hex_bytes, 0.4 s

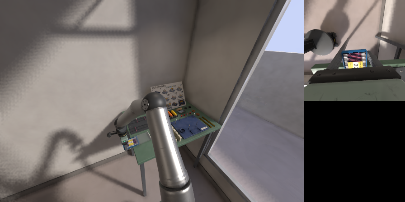R -209 703 491, 0 100 0, -42 0 91, 79. Base. Camera 719, 0 53 85, 100 0 0

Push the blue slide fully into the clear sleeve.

6D28007F88008008004CF800800800
